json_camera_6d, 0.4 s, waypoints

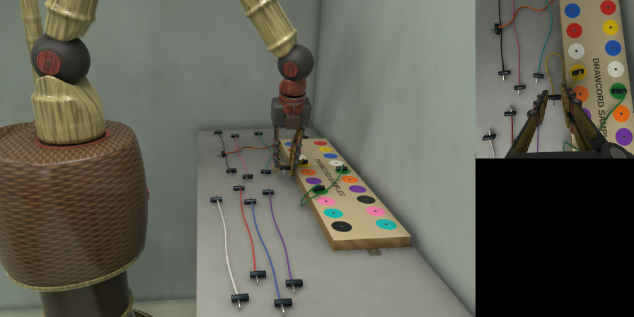R 127 3 1090, -1 79 61, 100 -2 5, 28. Base. Camera 475, 0 -93 -37
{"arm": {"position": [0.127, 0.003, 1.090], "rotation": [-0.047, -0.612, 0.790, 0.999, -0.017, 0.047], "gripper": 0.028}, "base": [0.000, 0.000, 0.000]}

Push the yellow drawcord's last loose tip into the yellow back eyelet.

{"arm": {"position": [0.125, -0.113, 1.030], "rotation": [-0.450, -0.570, 0.687, 0.884, -0.177, 0.432], "gripper": 0.026}, "base": [0.000, 0.000, 0.000]}
